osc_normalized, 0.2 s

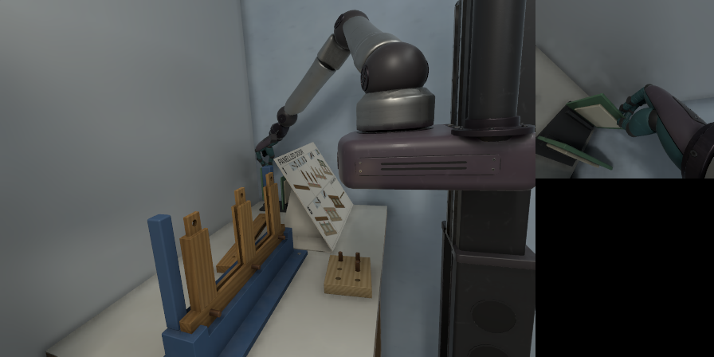R 539 -460 184, 4 -37 -93, 100 1 4, 0, tips 16 39 124, 24 54 126, 6 54 124, -10 42 56, -22 42 51. Base. Camera 65 633 377, 39 -90 -21, -92 -38 -9

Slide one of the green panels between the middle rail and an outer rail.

[-0.090, 0.264, 0.092, 0.005, -0.063, 0.023, 1.00, 0.000, 0.000, 0.000, 0.000, 0.000, 0.000, 0.000, 0.000, 0.000, 0.000, 0.000, 0.000, 0.000, 0.000, 0.000, 0.000, 0.000, 0.000]
